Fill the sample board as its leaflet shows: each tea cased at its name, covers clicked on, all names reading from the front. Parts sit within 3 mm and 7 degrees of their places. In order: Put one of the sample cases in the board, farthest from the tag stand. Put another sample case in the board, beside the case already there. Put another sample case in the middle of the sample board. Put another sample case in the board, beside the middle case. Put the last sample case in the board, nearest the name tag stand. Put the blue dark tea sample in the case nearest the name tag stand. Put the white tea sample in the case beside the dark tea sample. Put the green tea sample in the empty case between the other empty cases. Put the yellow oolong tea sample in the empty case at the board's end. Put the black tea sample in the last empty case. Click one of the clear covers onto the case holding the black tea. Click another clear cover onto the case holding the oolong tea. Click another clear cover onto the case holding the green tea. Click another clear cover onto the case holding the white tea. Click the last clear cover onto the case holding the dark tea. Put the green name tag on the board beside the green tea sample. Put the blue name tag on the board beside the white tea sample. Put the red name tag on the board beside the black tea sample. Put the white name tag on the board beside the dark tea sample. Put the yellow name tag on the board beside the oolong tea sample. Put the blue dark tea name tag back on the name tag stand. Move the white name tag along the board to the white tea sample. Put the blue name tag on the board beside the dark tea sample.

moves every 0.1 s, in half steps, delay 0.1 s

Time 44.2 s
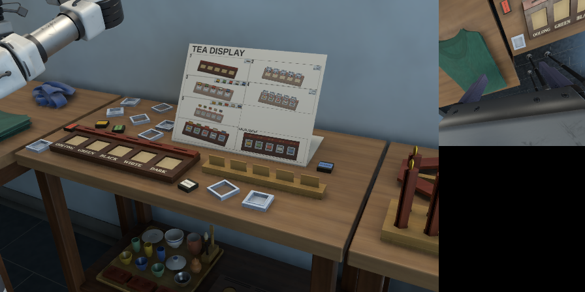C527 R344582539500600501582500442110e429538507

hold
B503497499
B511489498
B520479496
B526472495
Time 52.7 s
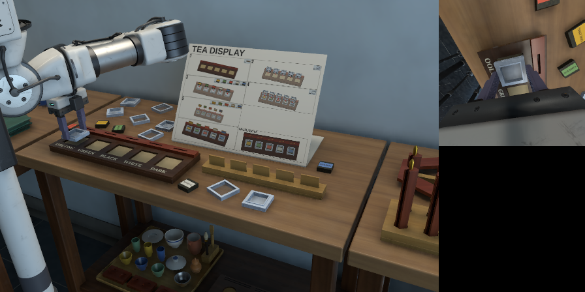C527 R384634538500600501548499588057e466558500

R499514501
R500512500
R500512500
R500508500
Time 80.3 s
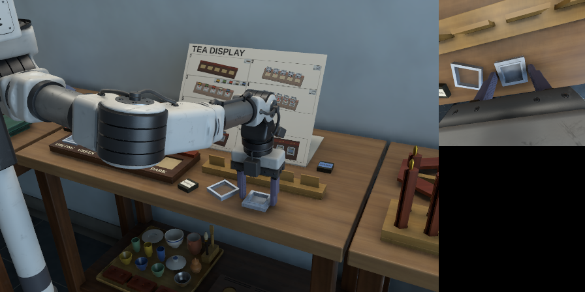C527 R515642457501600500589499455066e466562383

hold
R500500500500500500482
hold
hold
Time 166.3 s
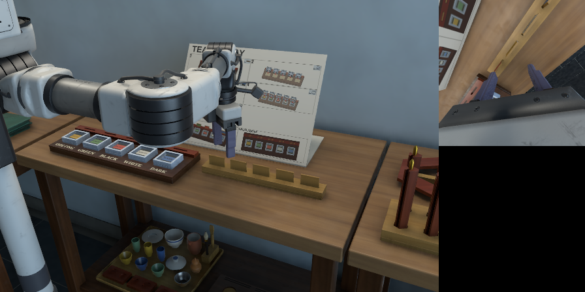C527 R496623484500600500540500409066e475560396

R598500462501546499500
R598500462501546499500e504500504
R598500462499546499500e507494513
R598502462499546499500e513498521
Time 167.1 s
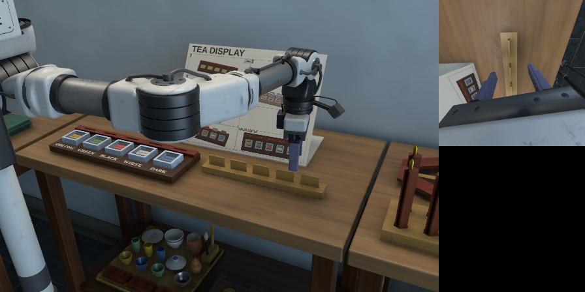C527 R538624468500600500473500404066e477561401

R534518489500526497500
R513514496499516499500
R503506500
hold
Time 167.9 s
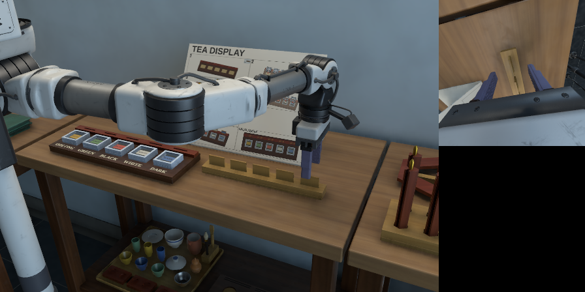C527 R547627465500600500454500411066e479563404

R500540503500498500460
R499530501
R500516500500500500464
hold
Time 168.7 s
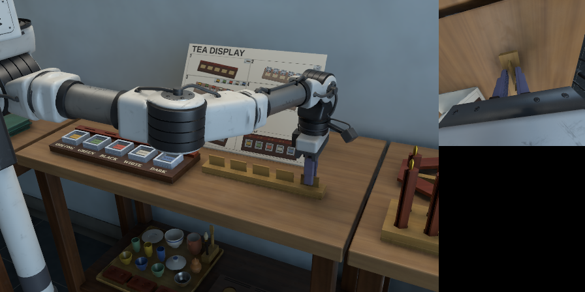C527 R547635465500600500455500411016e479568405

hold
R500500500500500500484
hold
hold
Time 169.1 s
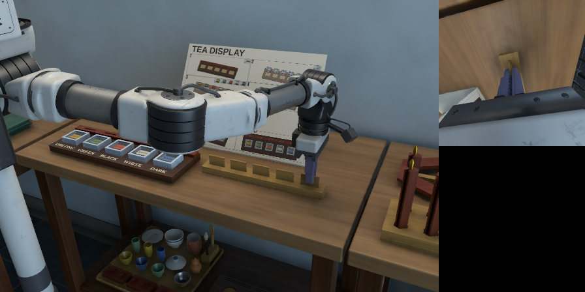C527 R547635465500600500455500411004e479568405

hold
R500492500
R500476500
R500460500
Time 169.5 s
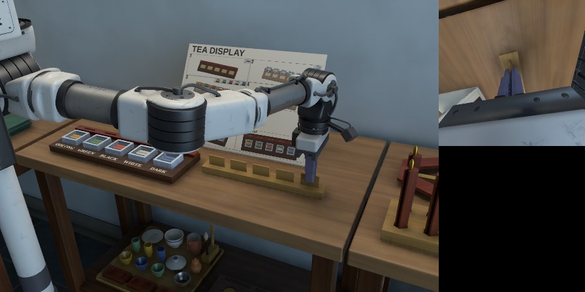C527 R547634465500600500455500411003e479568405

R500448500
R487446507500488500500
R463450520500468500500e494470486
R438462534500452500500e493476482
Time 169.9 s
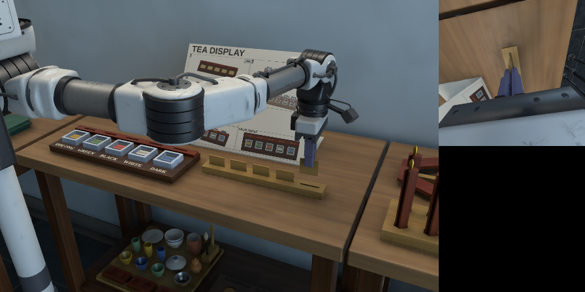C527 R545623466501600500461500408003e479563404

R419474546500444500500e492484483
R409488553500440503500e493492487
R406494553500440503500e497498494
R405498552500442503500e497502494
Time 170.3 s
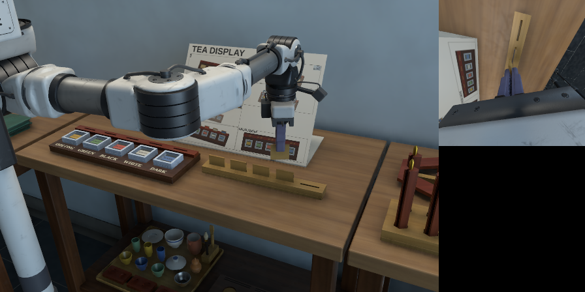C527 R527618476501600500502500400003e477559400

R404500553500442500500e500498500
R405502555500440500500e506498511
R405502555500440503500e508500517
R405500555500440503500e511500523
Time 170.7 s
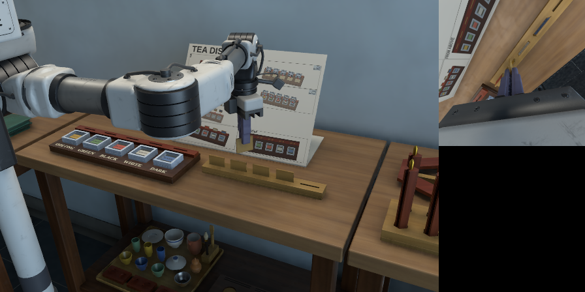C527 R509618486501600500539499408003e477559400

R405500555500442500500e514506528
R405500555500442500500e517504537
R406502553501442501500e517498543
R406502553500440503500
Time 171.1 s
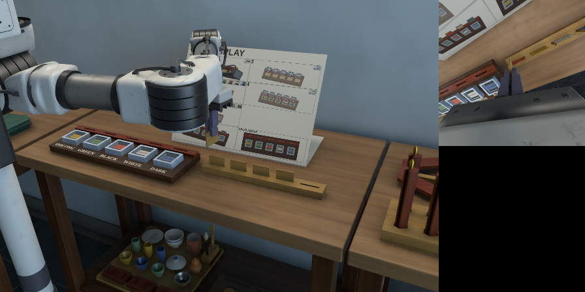C527 R486619499501600500578499438003e480559407

R406498553500440500500
R405498555500442500500
R404500553501442501500e518500569
R405500555501440501500e515496581
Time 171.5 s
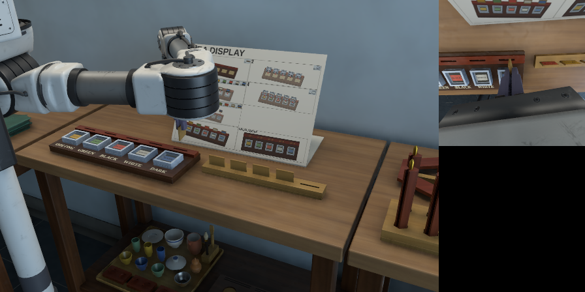C527 R466619510501600500597499477003e484560419

R406500553500440500500e512496589
R405502552499442501500e508500596
R405500555501442501500
R405500555501442501500
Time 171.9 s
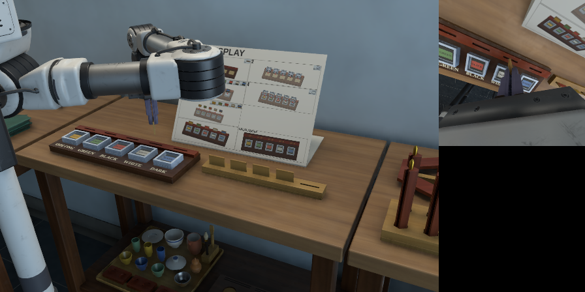C527 R445619521500600500598500521003e487559438

R406500553500442500500
R406504553500442500500e484502609
R405508555501440501500e475502609
R411516549501442501500e471506599
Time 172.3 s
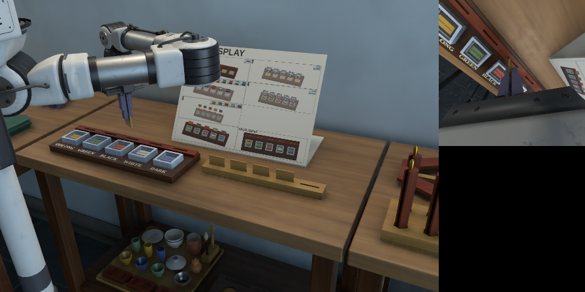C527 R425619533500600500579500561003e485560461

R425524541500448500500e473510583
R449526528501456501500
R473524515501468501500
R491516506501480501500
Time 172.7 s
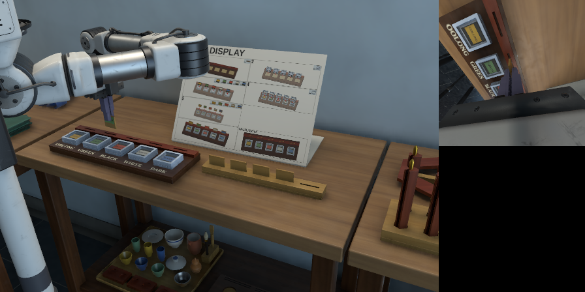C527 R411623540500600500555500584003e479562479

R499506501
hold
R500500500
hold
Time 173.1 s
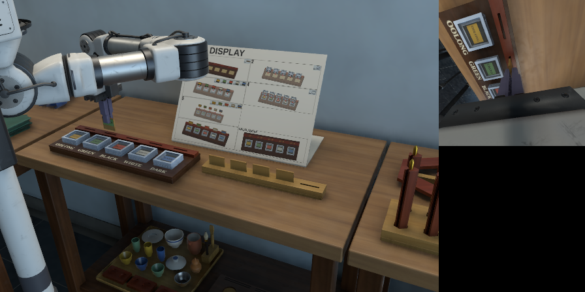C527 R410625541499600501547500588003e478563480

R500504500
R500510500503500503500
R500514500503500506500
R499514499
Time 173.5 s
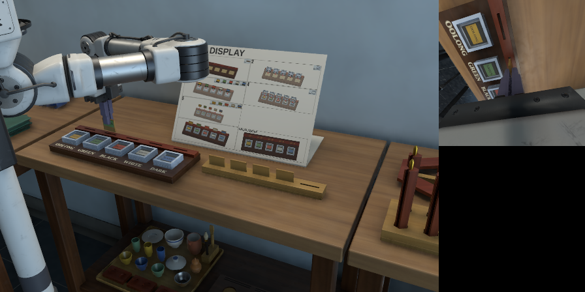C527 R410626541499600502547499588003e479564479

R499512499
R500510500
R500508500
hold
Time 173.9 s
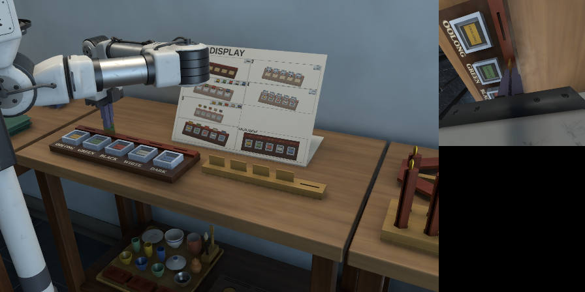C527 R410629541497600502547500588003e479566478

hold
hold
R500500500500500500513
hold
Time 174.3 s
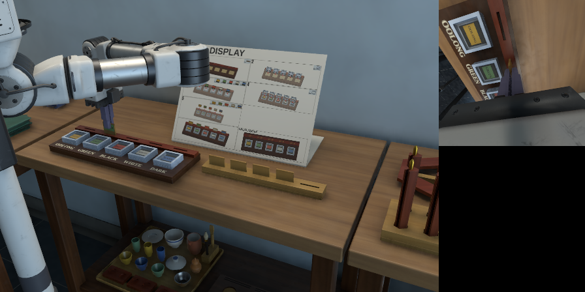C527 R410630541497600502547500588003e479567478

hold
hold
hold
hold
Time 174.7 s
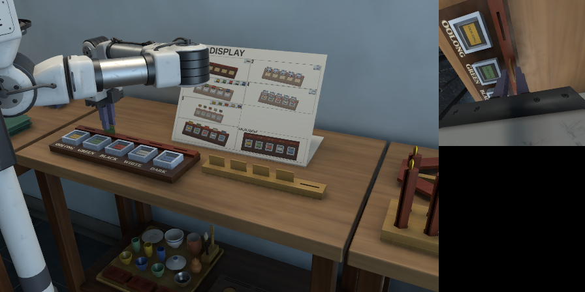C527 R410630541497600502547500588016e479567478

R500482500
R500452500
R516438493
R541450476
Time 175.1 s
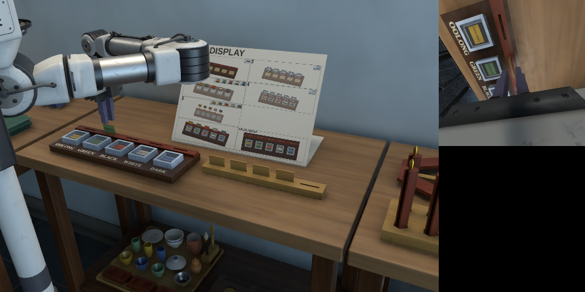C527 R410623541497600502547499588016e479565478

R567470462e527482428
R584484454e527484405
R591492450499498499500
R594496447
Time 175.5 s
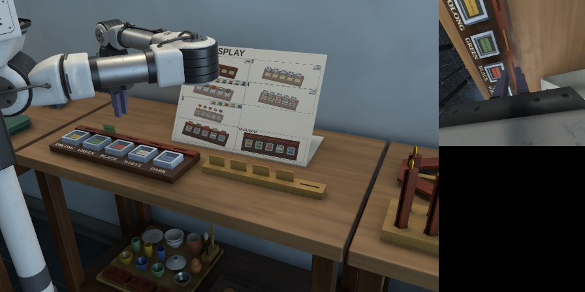C527 R425617532497600502547499588016e484560464

R594498447
R594500447e505500397
R594502447e499498400
R594502447e493498405
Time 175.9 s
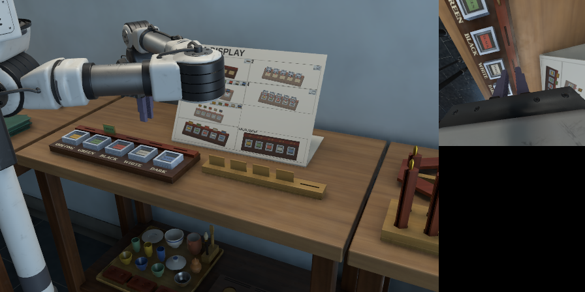C527 R445617521498600502547500589016e487561441

R594500447499500499500e491502414
R592500445e486500421
R591500447e483500426
R592500448e482498433
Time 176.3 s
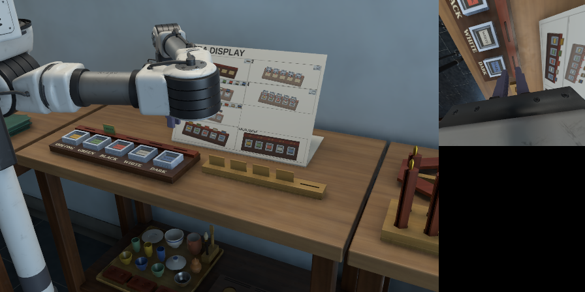C527 R463617511498600501546500589016e485561422

R594500447e481498440
R594500447499500499500e480498443
R594500447e483500455
R592500448e485500462
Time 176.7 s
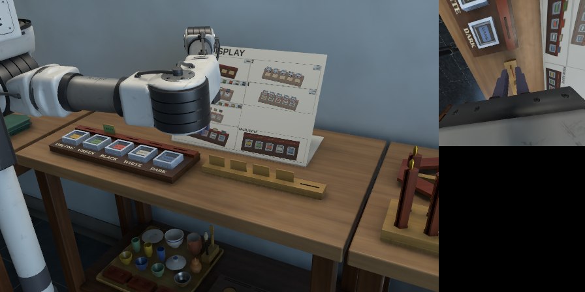C527 R483617500498600501546500589016e481561408

R592500448500498497500e486500466
R594500447e487498473
R594500447e490500479
R592502448499500499500e494500486
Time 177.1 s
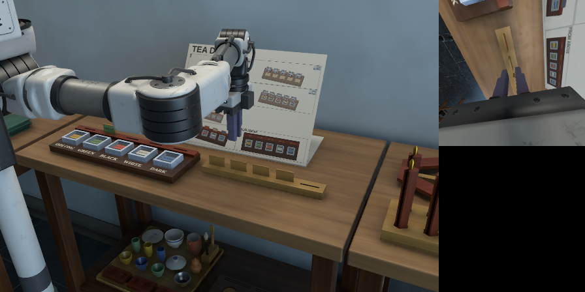C527 R506617487499600501546500589016e477561401

R591508447e497500491
R591516447e499504499
R581528454e500510500
R564540465
